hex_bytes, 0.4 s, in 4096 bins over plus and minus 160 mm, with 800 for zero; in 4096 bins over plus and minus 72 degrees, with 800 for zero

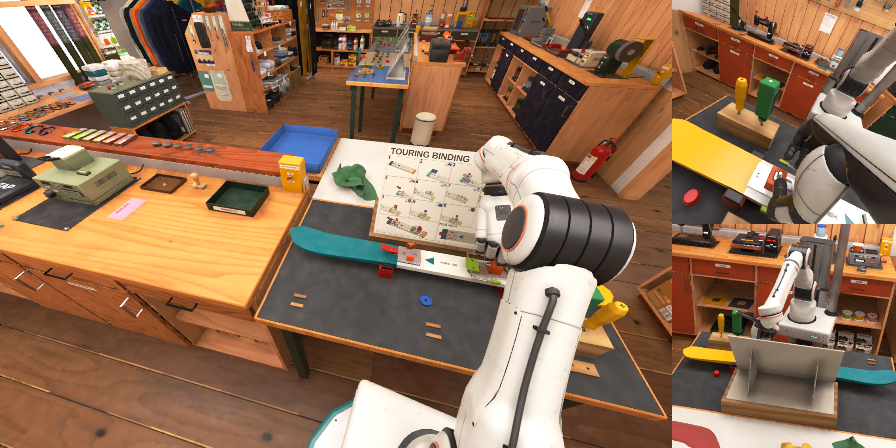R 481 565 431, 27 96 -4, -21 2 -98, 19, tips 25 38 155, 24 95 157, 9 62 105, -14 57 91, -30 54 83. Base. Camera 700, 0 70 71, 100 0 0

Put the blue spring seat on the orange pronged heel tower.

828800766800800800DBD80080080080080080080080080080080080F7FA806814800800800
